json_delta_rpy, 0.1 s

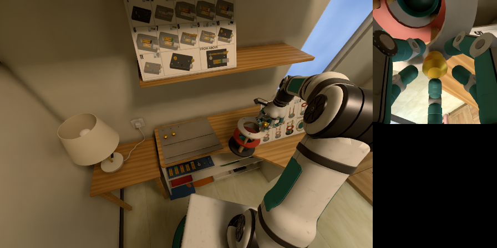R 604 -139 241, 0 0 -100, 23 -97 0, 44, tips 0 -30 146, 29 -9 147, 18 25 147, -17 24 147, -29 -9 147. Camera 19 202 817, 64 13 -75, 20 -98 0

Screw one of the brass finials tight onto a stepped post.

{"arm": {"position": {"x": 0.3, "y": -0.1, "z": 0.6}, "rotation": {"roll": -0.1, "pitch": -0.1, "yaw": 11.7}}}
